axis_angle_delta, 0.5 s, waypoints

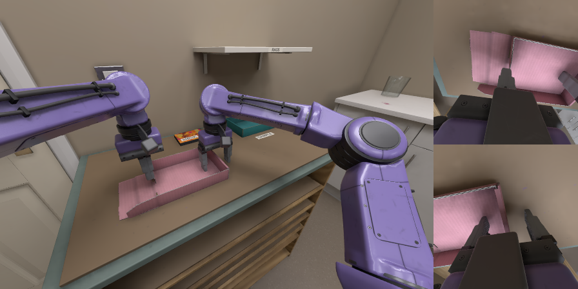R 519 -205 24, 1 -3 -100, 9 -100 3, 79. L 500 3 63, 1 0 -100, 9 -100 0, 0. Base. Camera 130 -36 353, 78 -34 -52, -40 -91 0

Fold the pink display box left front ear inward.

right position: 0.0 0.0 -1.0; rotation: -0.96 0.25 0.11 1.6; gripper: 8.0
left position: -9.3 2.7 0.0; rotation: 0.16 0.99 0.04 0.5
base: 0.0 0.0 0.0
